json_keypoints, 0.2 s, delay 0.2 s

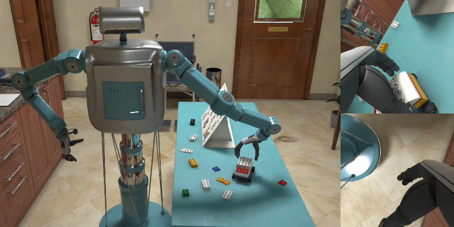R -3 -303 767, -73 41 -55, 45 -33 -83, 96, tips 15 -12 123, 21 106 124, 4 106 125. L 97 619 803, 9 -4 -99, 34 94 0, 76, tips 15 -1 124, 21 -92 125, 4 -92 126. Base. Camera 1617 286 1707, -92 -4 -40, -4 100 0
{"right": {"points": [84.3, -352.0, 832.6, -28.9, -284.0, 814.8, 22.8, -321.9, 718.2], "thumb": [15.0, -12.1, 123.0], "index": [21.2, 105.7, 124.2], "middle": [4.1, 106.4, 125.3]}, "left": {"points": [86.0, 623.7, 922.4, 113.7, 664.2, 802.9, 81.1, 573.9, 803.3], "thumb": [14.7, -1.2, 124.2], "index": [20.9, -92.5, 125.3], "middle": [3.8, -91.9, 125.6]}, "base": [0.0, 0.0, 0.000]}

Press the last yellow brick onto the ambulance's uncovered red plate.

{"right": {"points": [84.0, -351.7, 832.7, -29.2, -283.7, 814.9, 22.6, -321.7, 718.3], "thumb": [15.0, -12.0, 123.1], "index": [21.2, 105.6, 124.3], "middle": [4.0, 106.3, 125.3]}, "left": {"points": [96.8, 618.9, 939.1, 114.2, 664.0, 819.3, 81.0, 574.2, 818.9], "thumb": [14.7, -0.5, 124.6], "index": [20.9, -92.2, 125.3], "middle": [3.8, -92.4, 125.6]}, "base": [-0.1, -0.2, 0.000]}
